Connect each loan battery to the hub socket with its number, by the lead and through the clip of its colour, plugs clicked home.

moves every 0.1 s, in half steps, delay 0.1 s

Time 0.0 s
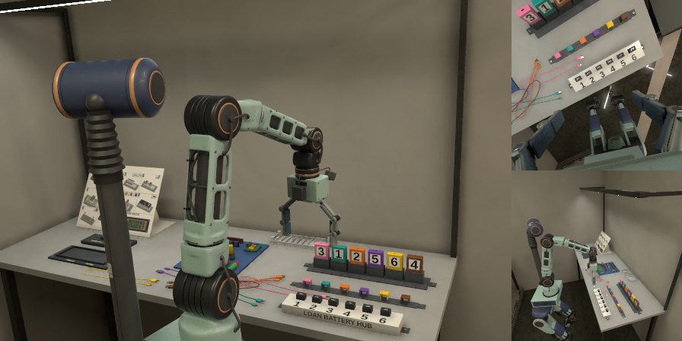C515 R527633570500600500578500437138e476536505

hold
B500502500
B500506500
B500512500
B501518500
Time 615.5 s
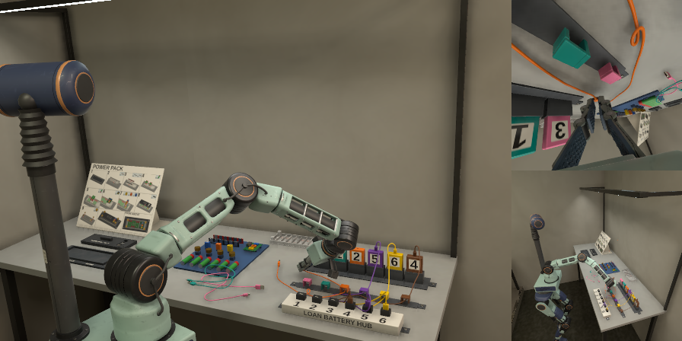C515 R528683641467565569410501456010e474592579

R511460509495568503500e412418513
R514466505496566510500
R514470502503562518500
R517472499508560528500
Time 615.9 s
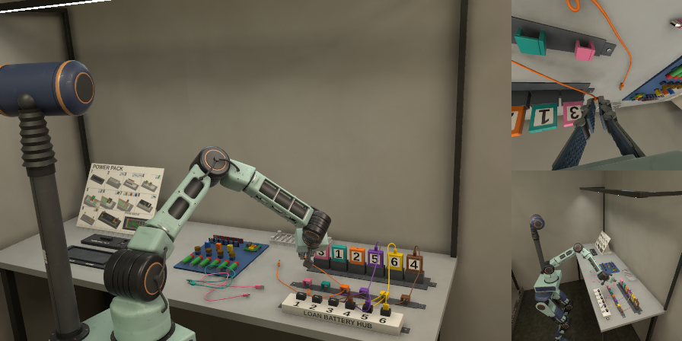C515 R530674643500565576400495505010e458577580

R518474497512560537500
R520474496515562540500
R518474495517562541500
R517476496515558540500
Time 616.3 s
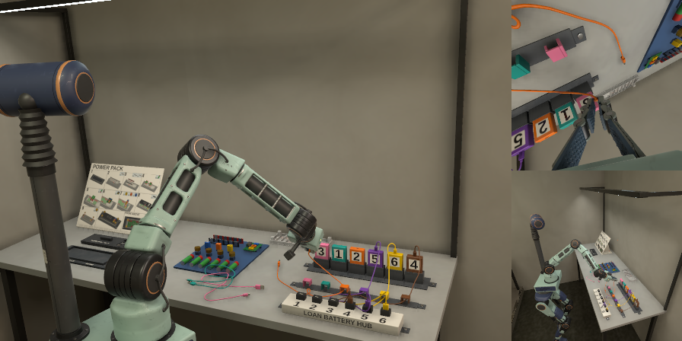C515 R535668641519560578419465547010e454569576

R520480496517556539500
R522482496517556539500
R527484494515560540500
R529484494515560540500e488480487
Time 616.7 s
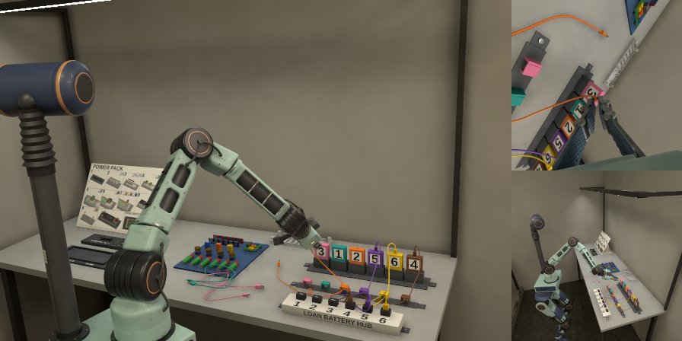C515 R539664640535558573459439568010e452564572

R528484495515558540500
R528486495515558540500
R531486495517560541500
R524488497515552534500
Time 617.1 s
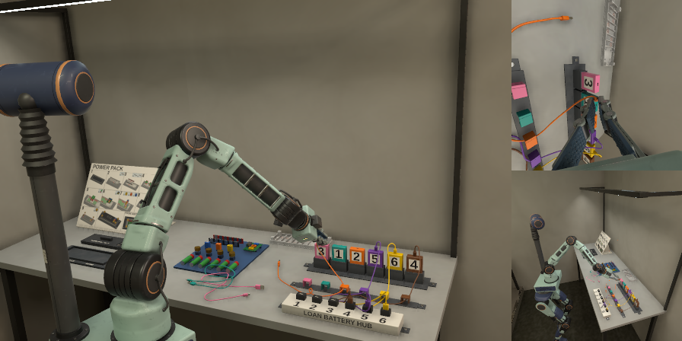C515 R545661639547563562513426566010e453559567

R515490498510534522500
R508494499507522514500
R508496499505516512500
R508500499504516514500
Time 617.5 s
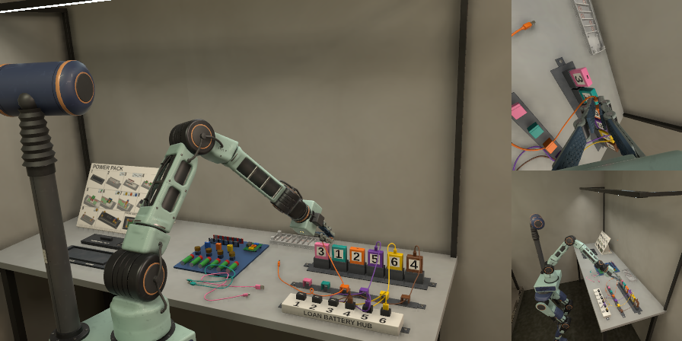C515 R549659639551567554540426554010e457557562

R510498498505516512500e533496468
R510498498506516511500e492504512
R510496501507520514500e453516554
R513496501505528518500e440530572
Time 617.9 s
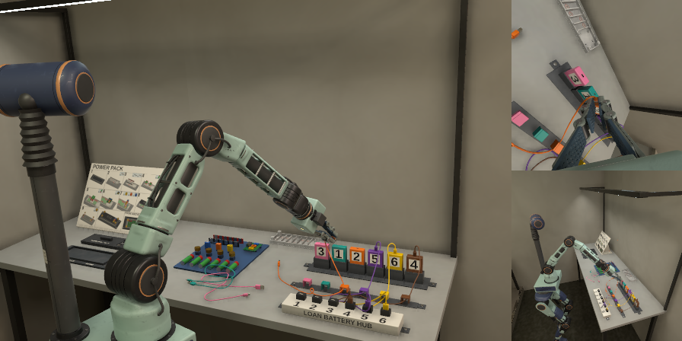C515 R551658638551569551553428545010e456558564

R518496497506532521500e445540572
R522496496507536522500e456548568
R531498498512546529500e472564568
R541500499515558537500e497576561
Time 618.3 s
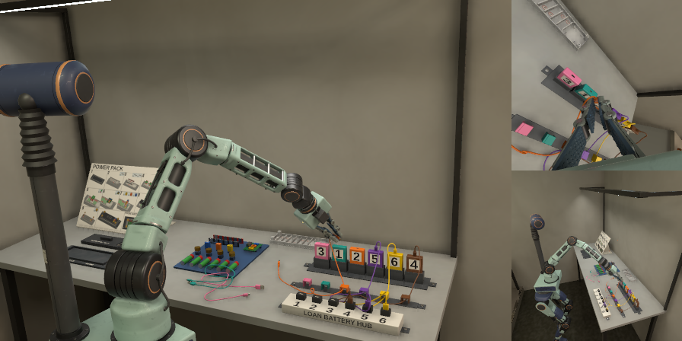C515 R555657638551575542573437525010e447569579

R547502498518562540500e526574544
R548502497518560540500
R538504499515552534500
R530506499512546529500
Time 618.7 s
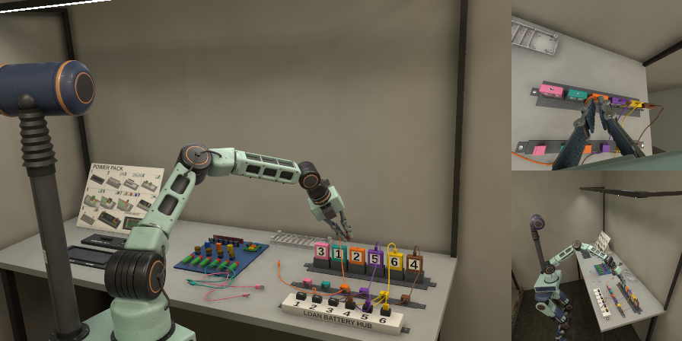C515 R565657638543585531590461482010e456584586

R518506500511532521500
R511504499508520512500
R506502500505510507500
hold
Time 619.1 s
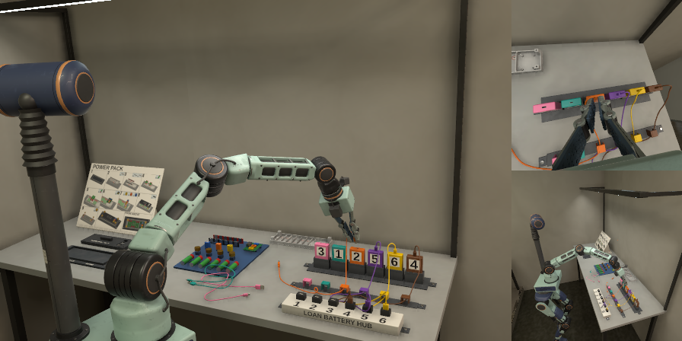C515 R569658638537589528589475461010e462589585

hold
hold
hold
hold
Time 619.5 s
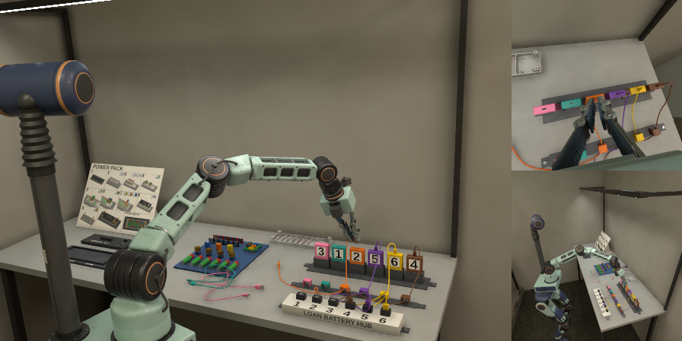C515 R569658638537589528589476460010e462589585

hold
hold
hold
hold
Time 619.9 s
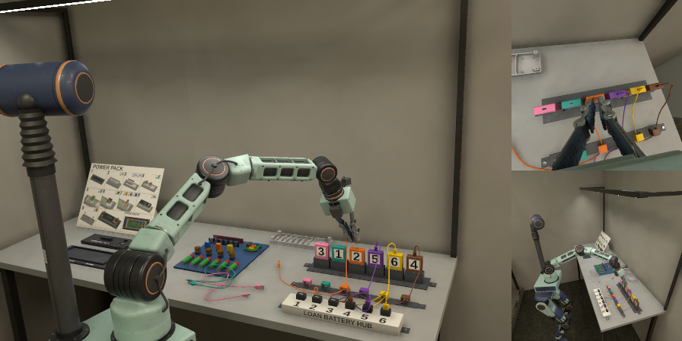C515 R569658638537589528589476460010e462589585

hold
hold
hold
hold
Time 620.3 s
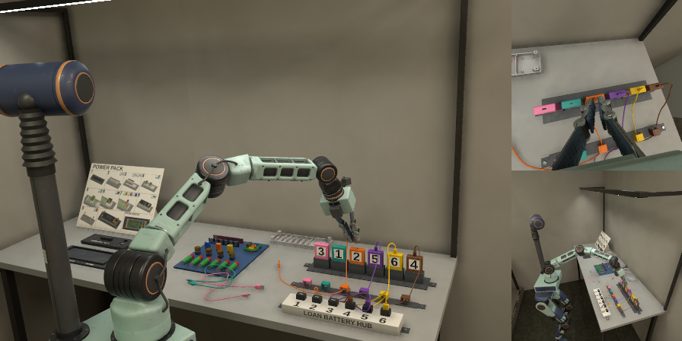C515 R569658638537589528589476460010e462589585

hold
R503504503501502498500
R506510505
R505516507501500498500
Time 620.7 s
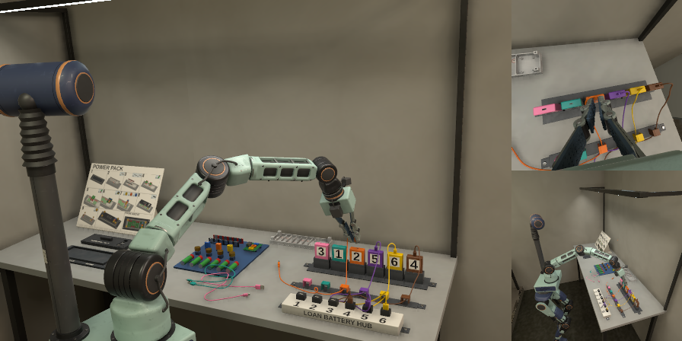C515 R569659638537588528588476459010e462590586

R503518505
R500514503
R502510501
R500508500
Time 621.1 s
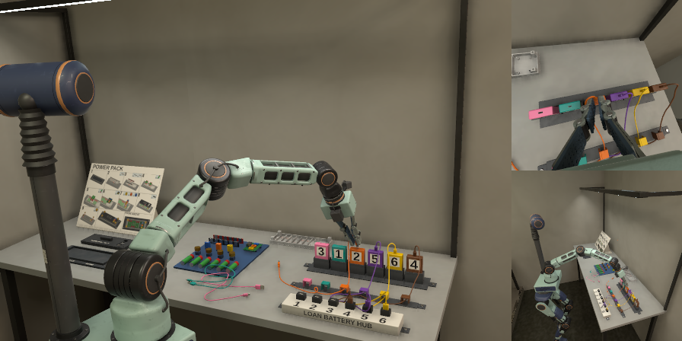C515 R570662639538588529588476459010e463591586

R502506501
R500502503
R502502504
R502502507
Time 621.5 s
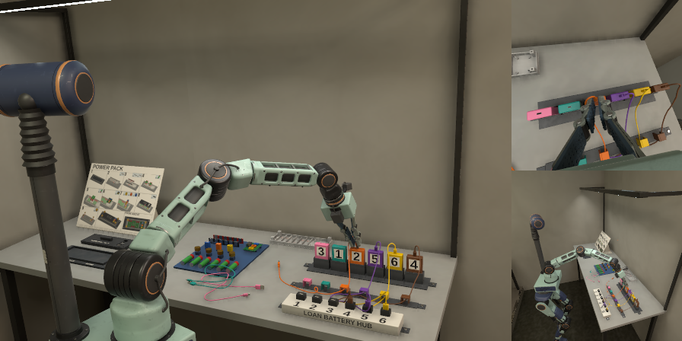C515 R570663639538588529588476459010e463592586

hold
R497502503
R495502503502500501500
R492500503
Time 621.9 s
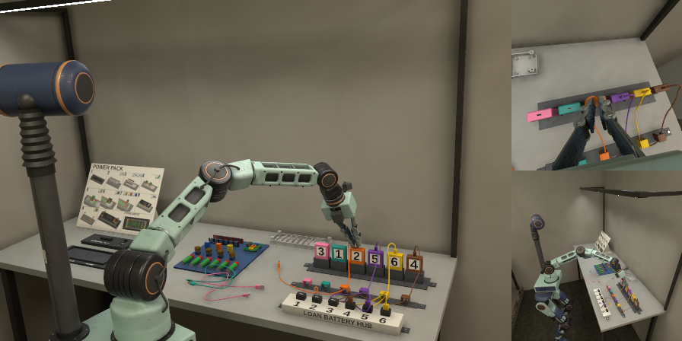C515 R570663640538588529588475459010e463592586

R492502503502500501500
R494502500512500505500
R498504496523500510500
R500506494528498511500
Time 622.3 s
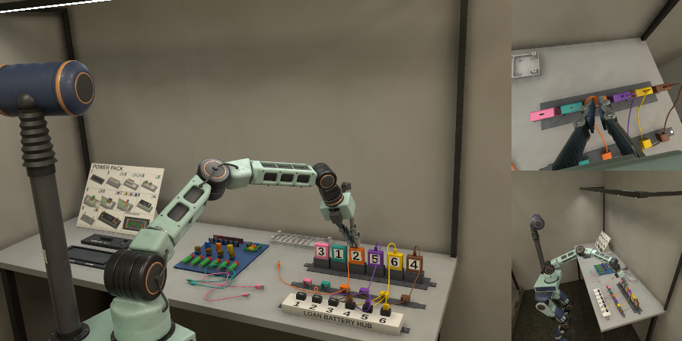C515 R569663640536587534588480458010e464589584

R500506494528498511500
R500508494529500512500
R500508494528500511500
R501508496516500506500
